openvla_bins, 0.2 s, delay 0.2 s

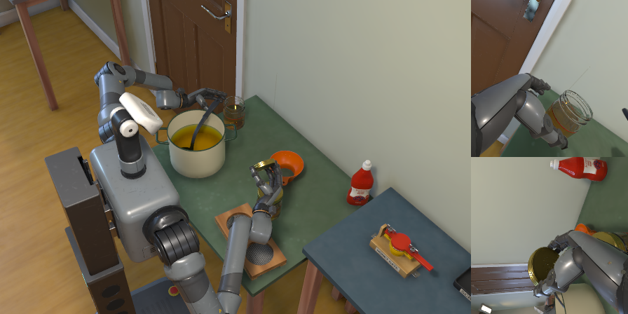R 94 37 1834, -36 -91 19, 74 -15 66, 82, tips 17 -1 124, 28 96 125, 6 98 125, -17 92 121. L -70 -215 2261, 88 48 7, -33 69 -65, 96, tips 17 13 122, 29 -106 124, 6 -107 124, -18 -107 121. Base. Camera 1644, 1 -66 -75

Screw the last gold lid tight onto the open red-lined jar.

128 128 128 128 128 128 178 128 128 128 128 128 128 128 128 128 128 128 128 144 137 131 128 127 127 254 128 128 128 128 128 128 128 128 128 128 128 128 128 128 128
